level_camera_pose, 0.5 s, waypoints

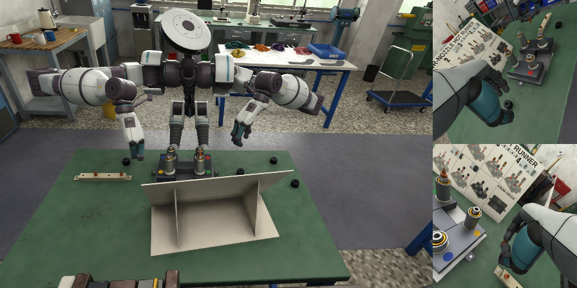R -258 593 717, 0 100 0, 36 0 -93, 0, tips 24 43 133, 27 71 136, 9 55 85. L 146 572 845, 0 100 0, 59 0 81, 44, tips 21 -25 153, 34 -90 155, 9 -90 154. Base. Camera 717, 4 58 81, 100 -6 0
R436648429500600500536500407000t500500500i500500500m500500500 L537643461500600500559500581044t500500500i500500500m500500500 B500500500

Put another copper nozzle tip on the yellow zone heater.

R460638429499600500554500416000t500503499i500498499
